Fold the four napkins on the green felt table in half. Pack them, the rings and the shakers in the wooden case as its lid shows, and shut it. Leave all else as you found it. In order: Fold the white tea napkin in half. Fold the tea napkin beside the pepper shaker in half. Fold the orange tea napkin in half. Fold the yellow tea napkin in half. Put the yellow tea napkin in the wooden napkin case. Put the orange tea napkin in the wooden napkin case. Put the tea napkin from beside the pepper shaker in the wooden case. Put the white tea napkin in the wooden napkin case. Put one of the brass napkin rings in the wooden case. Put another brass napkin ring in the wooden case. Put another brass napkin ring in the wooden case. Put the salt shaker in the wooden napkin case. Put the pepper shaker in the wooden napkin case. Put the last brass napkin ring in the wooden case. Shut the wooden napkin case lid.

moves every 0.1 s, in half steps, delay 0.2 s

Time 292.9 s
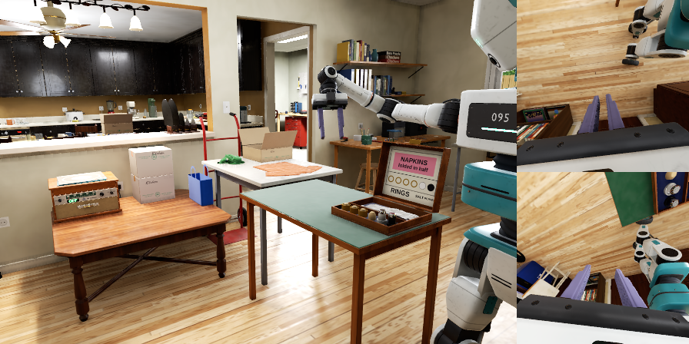C512 R570535578498586450600500496059e638513614 L640556377500600499586501551016e704513347

B495500421
B495500420
B495501419
B495501417
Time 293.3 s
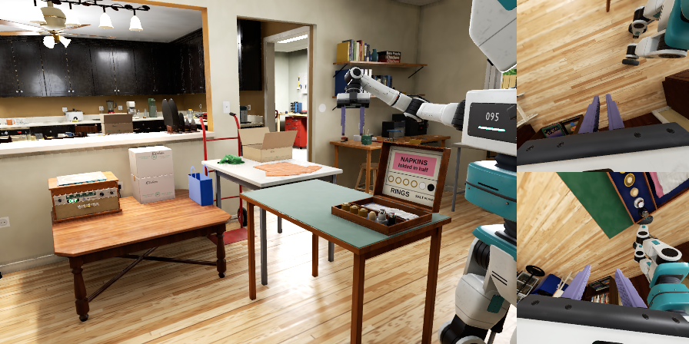C512 R597535603486586452596500473059e671513622 L618556392500600499595501530016e674513347

B495500417
B495500417
B494500418
B494500420
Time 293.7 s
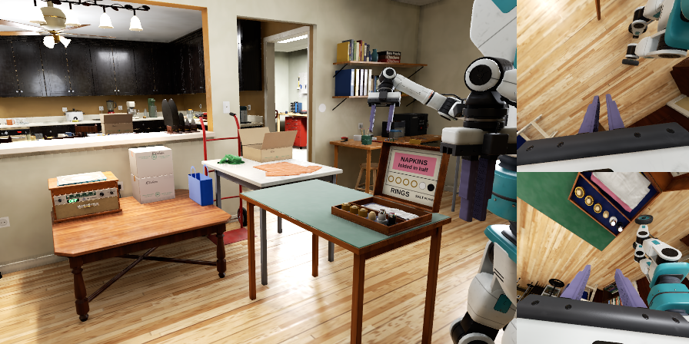C512 R632535623474586457586500450059e709513623 L599556413499600500600501505016e642513356

B495501422
B496501424
B496500427
B496500431
